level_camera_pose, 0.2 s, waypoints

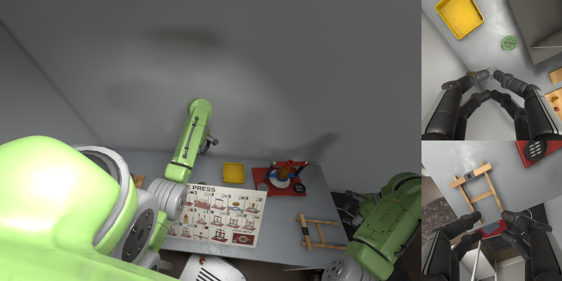R 542 673 177, 0 100 0, 48 0 88, 31, tips 18 -24 147, 18 23 147, -18 23 147, -18 -23 146. L -49 622 459, -3 100 3, -62 1 -78, 6, tips 19 10 147, 18 -12 148, -18 -7 146, -18 5 146. Base. Head 28 50. Camera 862, 0 77 64, 100 0 0
R636668294500600500548500588031t500500500i500500500m500500500r500500500 L488655365497600503438501422006t500500500i500500500m500500500r500500500 B500500500 E500500

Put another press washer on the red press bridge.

R635668294500600500547500588030i500501500 L487656365497600503438501422000t500492497i500511496m500506497r500493497 B504487500 E499500
